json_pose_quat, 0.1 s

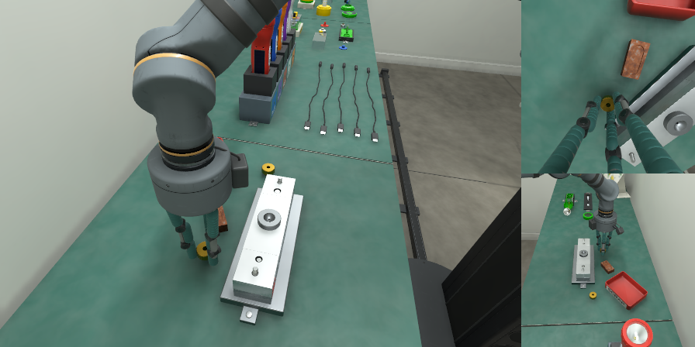R 621 299 38, 0 0 -100, -8 -100 0, 28. Camera 472 563 462, 16 -73 -66, -97 -24 2
{"arm": {"position": [0.621, 0.299, 0.038], "rotation": [0.002, 0.999, -0.040, 0.002], "gripper": 0.028}}

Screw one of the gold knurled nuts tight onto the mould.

{"arm": {"position": [0.592, 0.309, 0.087], "rotation": [0.002, 0.999, 0.039, -0.004], "gripper": 0.020}}
